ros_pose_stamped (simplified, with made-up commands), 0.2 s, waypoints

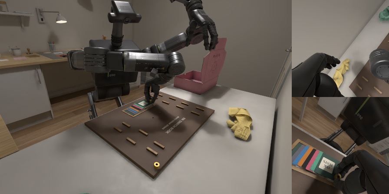R 453 59 805, 0 0 -100, -97 -24 0, 7, tips 15 36 124, 24 58 125, 6 58 125, -10 40 63, -21 39 57. L 541 210 1068, 0 0 -100, -100 0 0, 96, tips 15 12 123, 21 -106 124, 4 -106 125, -13 -107 122, -28 -104 102. Camera 1016 -289 1121, -79 44 -42, 47 88 4
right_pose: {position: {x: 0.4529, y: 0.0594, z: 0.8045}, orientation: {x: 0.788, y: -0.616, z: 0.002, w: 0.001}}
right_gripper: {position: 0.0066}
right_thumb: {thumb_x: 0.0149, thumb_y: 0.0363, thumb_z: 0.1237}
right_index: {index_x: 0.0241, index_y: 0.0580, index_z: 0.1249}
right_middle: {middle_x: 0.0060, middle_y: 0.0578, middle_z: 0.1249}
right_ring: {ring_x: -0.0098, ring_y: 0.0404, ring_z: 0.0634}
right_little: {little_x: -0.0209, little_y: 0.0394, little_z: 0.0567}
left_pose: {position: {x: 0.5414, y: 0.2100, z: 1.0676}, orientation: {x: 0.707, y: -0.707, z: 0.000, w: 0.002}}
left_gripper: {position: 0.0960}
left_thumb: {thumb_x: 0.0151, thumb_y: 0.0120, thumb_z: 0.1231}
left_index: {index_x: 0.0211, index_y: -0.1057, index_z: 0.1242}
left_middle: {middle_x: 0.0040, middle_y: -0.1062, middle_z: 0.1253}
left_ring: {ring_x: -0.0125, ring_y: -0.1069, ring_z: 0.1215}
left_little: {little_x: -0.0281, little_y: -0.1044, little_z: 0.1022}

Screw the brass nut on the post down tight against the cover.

right_pose: {position: {x: 0.4525, y: 0.0581, z: 0.8048}, orientation: {x: 0.636, y: -0.771, z: 0.004, w: 0.001}}
right_gripper: {position: 0.0000}
right_thumb: {thumb_x: 0.0166, thumb_y: 0.0506, thumb_z: 0.1187}
right_index: {index_x: 0.0227, index_y: 0.0511, index_z: 0.1223}
right_middle: {middle_x: 0.0057, middle_y: 0.0512, middle_z: 0.1219}
right_ring: {ring_x: -0.0098, ring_y: 0.0404, ring_z: 0.0614}
right_little: {little_x: -0.0209, little_y: 0.0395, little_z: 0.0547}
left_pose: {position: {x: 0.5419, y: 0.2096, z: 1.0670}, orientation: {x: 0.707, y: -0.707, z: 0.000, w: 0.001}}
